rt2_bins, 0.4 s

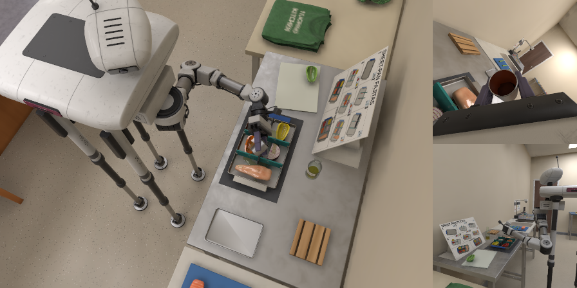R 587 28 173, 36 -93 -8, -41 -23 88, 44. Base. Camera 722 -508 1361, -23 38 -90, 93 37 -8

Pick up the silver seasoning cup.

0 107 143 118 117 139 128 175 128 128 128
